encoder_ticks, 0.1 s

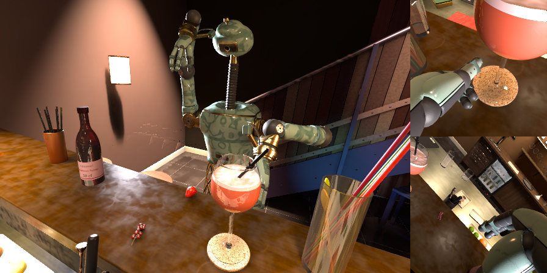R joints 169 7 62 36 -48 -112 27, 310 -107 397, 0 0 -100, 100 0 0, 81, tips 13 -10 103, 18 89 104, 3 90 105. L joints 104 53 91 100 80 71 -63, 492 164 90, 24 -66 -71, -62 -67 41, 0, tips 54 -81 67, 20 -68 88, 4 -70 93. Torso joints 781. Camera 934 243 388, -88 -36 -31, -39 92 5
3975,2126,2751,2458,1500,773,2353,81,13,-10,103,18,89,104,3,90,105,3236,2655,3079,3191,2953,2861,1335,0,54,-81,67,20,-68,88,4,-70,93,781

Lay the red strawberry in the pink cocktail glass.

3976,2125,2751,2457,1501,772,2354,81,13,-10,103,18,89,104,3,90,105,3286,2561,3047,3249,2912,2974,1449,0,54,-80,67,20,-68,88,4,-70,93,781
